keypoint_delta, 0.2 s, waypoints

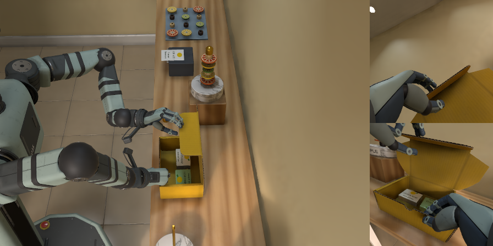R -82 1152 824, 0 80 59, 100 0 -1, 0, tips 13 33 104, 19 43 104, 5 43 105, -8 36 48. L -23 1014 907, 86 37 -34, -40 92 -1, 29, tips 13 -18 105, 20 -60 105, 4 -60 105, -8 -33 55. Base. Camera 1219, 0 74 68, 100 0 0

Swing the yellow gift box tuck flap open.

R500501500499500500499500500t504525488i498489495m499488494 L493469525487515496497510497t500502500i500498500m501498500r500500500 B500500500
